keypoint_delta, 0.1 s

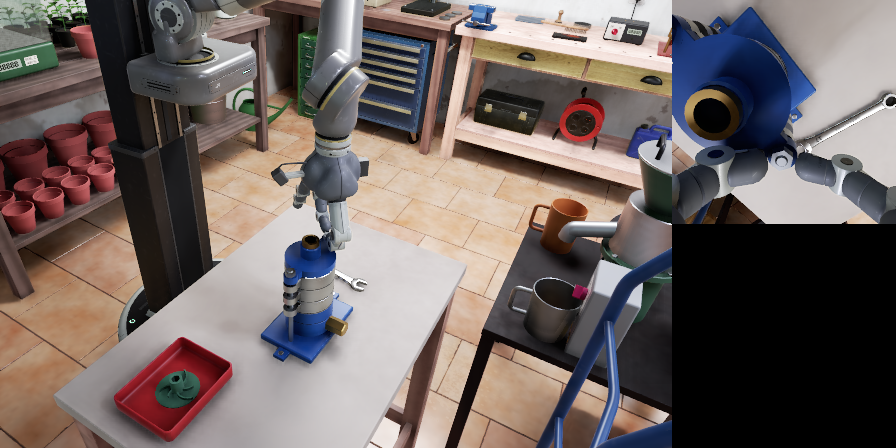R 11 532 716, 0 100 0, -29 0 96, 19, tips 0 -24 158, 30 114 166, 0 18 160, -30 113 166. Camera 713, 3 58 82, 100 -5 0

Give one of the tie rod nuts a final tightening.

R499499500519501506481501493t500502500i500508494m500501500r500508494
